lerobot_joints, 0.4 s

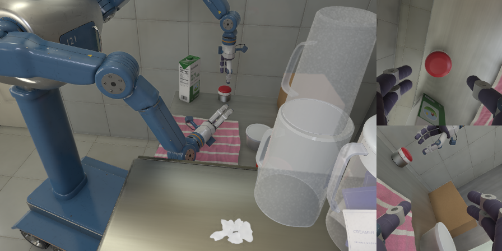R joints 87 -19 61 121 -78 -132, 605 164 108, 26 97 4, 44 -15 88, 82, tips 0 -50 145, 12 49 147, -12 49 146. L joints 134 39 89 141 43 -64, 537 454 128, 2 1 -100, 44 -90 0, 80, tips 0 49 145, 12 -48 147, -12 -48 147. Torso joints 665. Camera 809 -658 717, -30 73 -61, 92 38 1
{"right_j1.pos": 86.9, "right_j2.pos": -18.8, "right_j3.pos": 60.8, "right_j4.pos": 121.5, "right_j5.pos": -77.5, "right_j6.pos": -131.7, "right_grip.pos": 65, "right_thumb_x.pos": 0.0, "right_thumb_y.pos": -50.2, "right_thumb_z.pos": 145.4, "right_index_x.pos": 11.5, "right_index_y.pos": 49.0, "right_index_z.pos": 146.8, "right_middle_x.pos": -11.5, "right_middle_y.pos": 49.0, "right_middle_z.pos": 146.5, "left_j1.pos": 133.9, "left_j2.pos": 38.9, "left_j3.pos": 88.7, "left_j4.pos": 141.1, "left_j5.pos": 42.8, "left_j6.pos": -64.3, "left_grip.pos": 64, "left_thumb_x.pos": 0.0, "left_thumb_y.pos": 49.4, "left_thumb_z.pos": 145.2, "left_index_x.pos": 11.5, "left_index_y.pos": -47.7, "left_index_z.pos": 146.7, "left_middle_x.pos": -11.5, "left_middle_y.pos": -48.0, "left_middle_z.pos": 146.7, "t1.pos": 665.2}

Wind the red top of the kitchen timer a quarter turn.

{"right_j1.pos": 86.9, "right_j2.pos": -18.9, "right_j3.pos": 60.8, "right_j4.pos": 121.5, "right_j5.pos": -77.5, "right_j6.pos": -131.7, "right_grip.pos": 65, "right_thumb_x.pos": 0.0, "right_thumb_y.pos": -50.1, "right_thumb_z.pos": 145.4, "right_index_x.pos": 11.5, "right_index_y.pos": 49.6, "right_index_z.pos": 146.4, "right_middle_x.pos": -11.5, "right_middle_y.pos": 49.3, "right_middle_z.pos": 146.3, "left_j1.pos": 138.1, "left_j2.pos": 39.4, "left_j3.pos": 89.5, "left_j4.pos": 140.0, "left_j5.pos": 46.6, "left_j6.pos": -63.6, "left_grip.pos": 64, "left_thumb_x.pos": 0.0, "left_thumb_y.pos": 49.8, "left_thumb_z.pos": 145.2, "left_index_x.pos": 11.5, "left_index_y.pos": -48.0, "left_index_z.pos": 146.7, "left_middle_x.pos": -11.5, "left_middle_y.pos": -48.0, "left_middle_z.pos": 146.6, "t1.pos": 665.2}
